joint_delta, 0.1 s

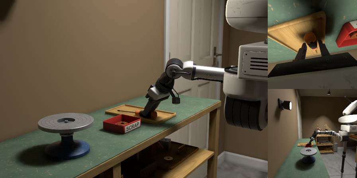R joints 91 91 -82 120 -101 68 -150, 715 -218 35, 53 0 -85, -1 100 0, 41. Torso joints 572. Base. Camera -30 855 405, 60 -78 -21, -79 -61 -1

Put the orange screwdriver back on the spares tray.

R516521544510545526494500 B500500500
